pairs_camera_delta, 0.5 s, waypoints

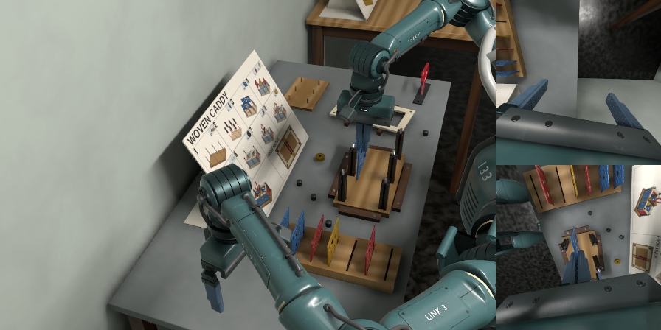R 251 -45 1191, 8 77 64, -93 -17 33, 2. L -17 195 930, 8 77 64, -55 56 -62, 110. Base. Camera 954, -8 -77 -63

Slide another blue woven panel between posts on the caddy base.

R: position x=-13 y=-40 z=+79 rotation rx=+0.3 ry=+0.0 rz=+0.0 grip=-2 | L: position x=+0 y=+0 z=+0 | base forward=+0 left=+0 turn_left=+0.0
